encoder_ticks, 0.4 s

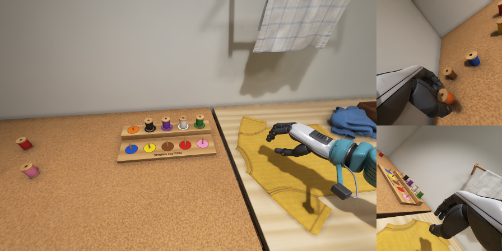R joints 108 82 -116 121 -20 -7 101, 545 -260 897, 49 33 -81, 67 46 59, 24, tips 15 27 124, 21 66 125, 4 66 125. L joints 100 102 -102 53 111 -43 -20, 314 818 845, 0 0 -100, -81 -58 0, 48, tips 15 -15 124, 21 -78 125, 4 -78 125. Torso joints 197. Base. Head 0 40. Camera 202 0 1259, 76 0 -64, 0 -100 0
3277,2976,729,3427,1820,1970,3199,24,15,27,124,21,66,125,4,66,125,3190,3212,893,2656,3316,1554,1817,48,15,-15,124,21,-78,125,4,-78,125,197,0,0,2048,2048,2505

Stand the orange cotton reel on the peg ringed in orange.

3277,2976,730,3427,1820,1970,3200,24,15,27,124,21,67,125,4,66,125,3195,3202,841,2644,3363,1588,1794,48,15,-15,124,21,-78,125,4,-78,125,197,0,0,2048,2049,2505
